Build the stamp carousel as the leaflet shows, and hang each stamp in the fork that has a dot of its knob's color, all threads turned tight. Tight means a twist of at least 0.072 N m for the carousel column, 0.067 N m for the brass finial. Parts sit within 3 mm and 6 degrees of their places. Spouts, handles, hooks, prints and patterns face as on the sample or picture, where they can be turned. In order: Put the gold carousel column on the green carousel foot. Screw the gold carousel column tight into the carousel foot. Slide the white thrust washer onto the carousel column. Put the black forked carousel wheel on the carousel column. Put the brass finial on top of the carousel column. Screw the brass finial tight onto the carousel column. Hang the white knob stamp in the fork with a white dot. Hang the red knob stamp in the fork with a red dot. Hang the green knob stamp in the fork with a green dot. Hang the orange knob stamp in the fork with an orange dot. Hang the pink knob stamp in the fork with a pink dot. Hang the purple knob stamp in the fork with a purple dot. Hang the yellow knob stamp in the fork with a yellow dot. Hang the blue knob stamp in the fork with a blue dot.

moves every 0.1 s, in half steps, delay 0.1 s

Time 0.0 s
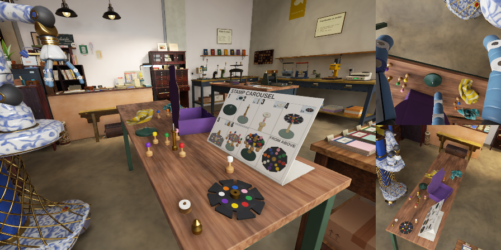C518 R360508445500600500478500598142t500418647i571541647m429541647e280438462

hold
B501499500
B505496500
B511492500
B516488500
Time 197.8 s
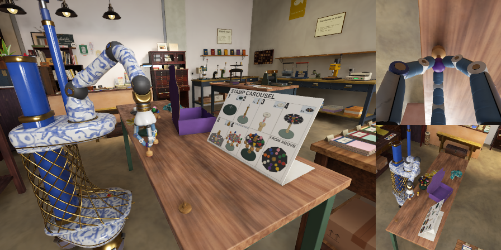C518 R454574425500600500600500500016t500485646i514508646m485508646e411476484

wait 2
R499484503
R494470507
R477462524500502500500
R459462544
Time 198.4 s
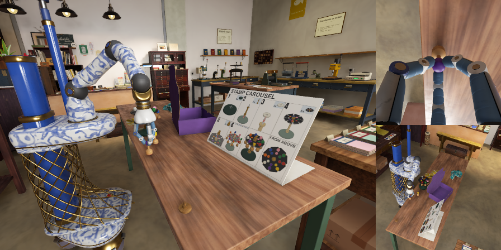C518 R453570426500600500600500500016t500485646i514508646m485508646e409471487

R442460565e454438558
R429458579
R423460585
R422460586501502502500
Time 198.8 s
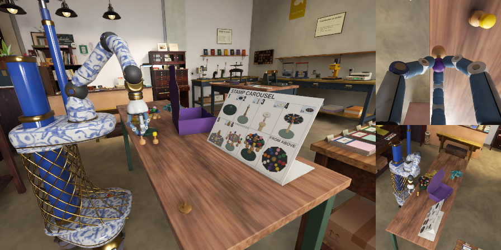C518 R440562440501600499600499499016t500485646i514508646m485508646e396457499

R425462589
R427466594
R430468597e385450529
R434470600501502502500e374454508
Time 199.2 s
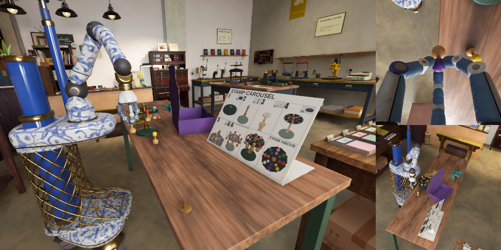C518 R424555458501600499600499498016t500485646i514508646m485508646e373444506

R437472599e360458453
R440478596501502504500e357472379
R455484584e392494370
R473484568e437504415
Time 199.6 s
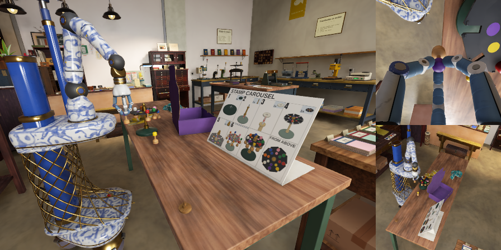C518 R412550478500600499600500497016t500485646i514508646m485508646e346439488

R495490553e482502477
R513498534e513496518
R515502516e518496525
R508500505i489495495e509498512
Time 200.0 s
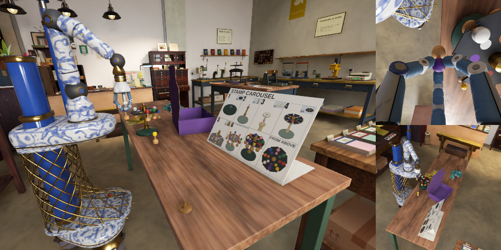C518 R411549488499600499600500497016t500485646i514508646m485508646e346439487

hold
hold
R508502505
R516504509
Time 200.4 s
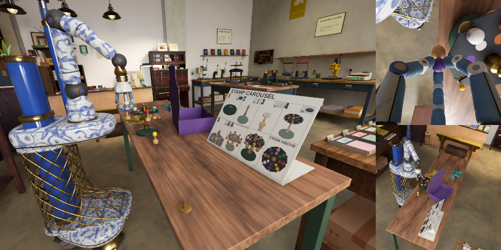C518 R412549488499600500600501497016t500485646i514509646m485508646e347439489

R521504511
R524504512
R526502511
R524502512
